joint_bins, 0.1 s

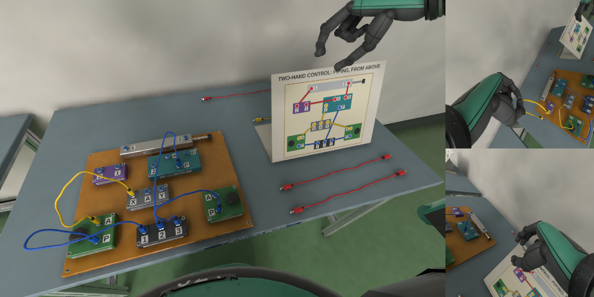R joints 55 99 -39 115 124 -51 -16, 433 -307 1193, 13 29 -95, 82 50 27, 31, tips 15 24 124, 24 70 126, 6 70 125, -10 40 66, -21 39 59. L joints 131 63 -72 90 110 -103 8, 391 285 1420, 0 -1 -100, -85 53 -1, 0, tips 17 -39 107, 19 -52 108, 7 -45 63, -10 -43 56, -22 -42 51. Torso joints 328. Base. Head -11 49. Camera 98 -12 1378, 61 -13 -78, -20 -98 1

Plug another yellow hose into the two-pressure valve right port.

128 128 127 127 129 128 127 82 128 128 128 128 128 128 128 128 128 128 128 128 128 128 128 128 127 128 128 128 128 129 0 128 128 128 128 128 128 128 128 128 128 128 128 128 128 128 128 130 133 132 128 128
